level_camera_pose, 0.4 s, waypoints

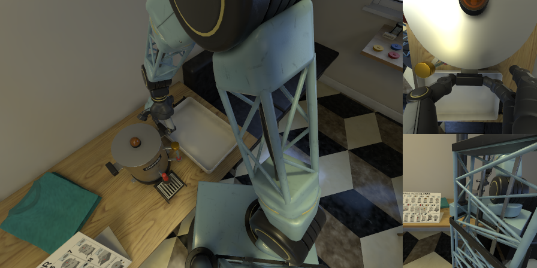R -178 682 440, -11 99 -9, -71 -1 71, 54, tips 0 -41 176, 30 94 176, 0 36 177, -30 95 176. Base. Camera 924, 0 86 51, 100 0 0
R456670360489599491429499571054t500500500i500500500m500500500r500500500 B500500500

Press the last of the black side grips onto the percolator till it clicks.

R456672360489599491429499571038t500531491i500503499m500456482r500502499
